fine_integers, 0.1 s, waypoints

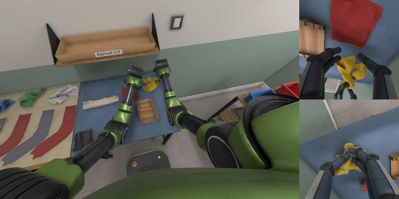R 703 -231 838, 0 6 -100, -97 25 1, 0, tips 0 -3 146, 12 6 147, -12 4 147. L 655 -46 869, 5 -6 -100, 98 22 4, 38, tips 0 28 146, 12 -27 147, -12 -27 147. Base. Camera 102 -17 1550, 51 -12 -85, -23 -97 0
70331,-23095,83810,-19054,24506,662,0,0,-323,14566,1152,570,14680,-1151,365,14722,65533,-4600,86924,19184,23846,-227,3794,0,2817,14581,1152,-2687,14682,-1151,-2688,14680,0,0,0

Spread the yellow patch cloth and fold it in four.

70297,-23112,83810,-18933,24132,1283,0,0,2572,12580,1151,-1681,13363,-1152,-2091,13299,66088,-6605,86031,18887,23654,-341,3818,0,2840,14586,1151,-2720,14689,-1152,-2751,14670,67,-31,1
